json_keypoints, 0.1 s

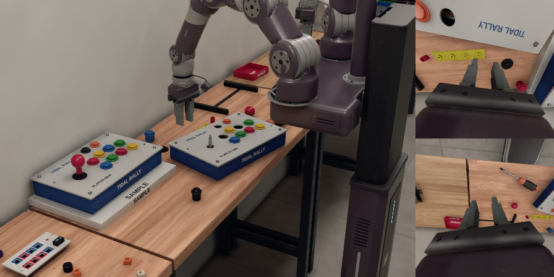R 257 -427 252, 0 0 -100, -26 97 0, 32. L 473 69 89, -1 0 -100, 24 97 0, 32. Base. Camera -471 1559 893, 45 -78 -44, -87 -50 -1
{"right": {"points": [256.2, -426.7, 371.5, 263.3, -451.6, 251.5, 250.1, -401.6, 251.5]}, "left": {"points": [474.6, 69.0, 208.5, 479.8, 94.4, 88.5, 467.1, 43.7, 88.6]}, "base": [0.0, 0.0, 0.000]}

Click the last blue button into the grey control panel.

{"right": {"points": [256.2, -426.6, 371.4, 263.3, -451.5, 251.4, 250.0, -401.6, 251.3]}, "left": {"points": [522.7, 86.3, 201.7, 526.6, 112.1, 81.7, 518.3, 60.5, 81.7]}, "base": [-0.1, 0.0, 0.000]}
